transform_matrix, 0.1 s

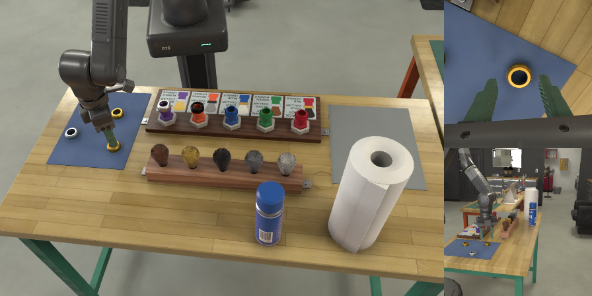R 518 -212 824, -1 0 -100, 94 33 0, 50. Camera 1212 88 1566, -64 -1 -77, 6 100 -6
matrix: -0.328 0.945 -0.005 0.518 0.945 0.328 0.005 -0.212 0.006 -0.003 -1.000 0.824; gripper: 0.050

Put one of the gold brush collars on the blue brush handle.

matrix: -0.353 0.935 -0.001 0.519 0.935 0.353 -0.001 -0.218 -0.001 -0.001 -1.000 0.821
